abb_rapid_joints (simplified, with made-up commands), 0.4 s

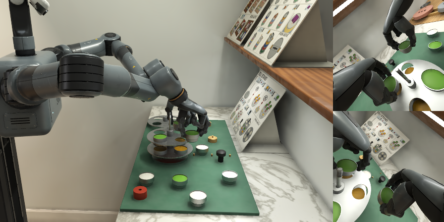R joints 91 74 -95 121 60 -53 71, 597 -139 154, -1 0 -100, 99 17 -1, 43, tips 16 15 123, 26 75 124, 6 75 124, -13 42 57. L joints 91 57 -92 116 61 -49 62, 580 4 142, 0 0 -100, -87 50 0, 43, tips 17 -17 123, 26 -76 125, 6 -77 125, -13 -42 57. Torso joints 652. Base. Camera 344 -1139 561, 15 94 -31, 99 -16 0
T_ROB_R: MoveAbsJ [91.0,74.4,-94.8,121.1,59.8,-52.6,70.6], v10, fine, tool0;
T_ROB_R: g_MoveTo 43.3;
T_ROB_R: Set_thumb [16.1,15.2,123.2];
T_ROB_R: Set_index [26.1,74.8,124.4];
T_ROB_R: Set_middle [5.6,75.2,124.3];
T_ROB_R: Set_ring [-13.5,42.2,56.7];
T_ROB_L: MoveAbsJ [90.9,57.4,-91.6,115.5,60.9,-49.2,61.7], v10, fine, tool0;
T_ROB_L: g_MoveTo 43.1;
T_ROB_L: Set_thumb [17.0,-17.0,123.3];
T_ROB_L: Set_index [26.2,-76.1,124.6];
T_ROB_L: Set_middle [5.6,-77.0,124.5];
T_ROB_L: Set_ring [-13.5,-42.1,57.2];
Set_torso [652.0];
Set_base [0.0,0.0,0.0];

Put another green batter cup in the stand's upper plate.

T_ROB_R: MoveAbsJ [91.0,74.5,-94.8,121.2,59.8,-52.6,70.6], v10, fine, tool0;
T_ROB_R: g_MoveTo 28.6;
T_ROB_R: Set_thumb [17.7,37.1,119.2];
T_ROB_R: Set_index [25.1,64.9,122.5];
T_ROB_R: Set_middle [5.6,63.6,121.3];
T_ROB_R: Set_ring [-13.3,41.4,57.1];
T_ROB_L: MoveAbsJ [90.7,57.5,-91.6,115.6,60.6,-49.3,61.8], v10, fine, tool0;
T_ROB_L: g_MoveTo 28.5;
T_ROB_L: Set_thumb [18.8,-37.8,119.2];
T_ROB_L: Set_index [25.2,-65.2,122.6];
T_ROB_L: Set_middle [5.6,-65.1,121.4];
T_ROB_L: Set_ring [-13.3,-41.7,57.5];
Set_base [0.2,0.0,0.0];
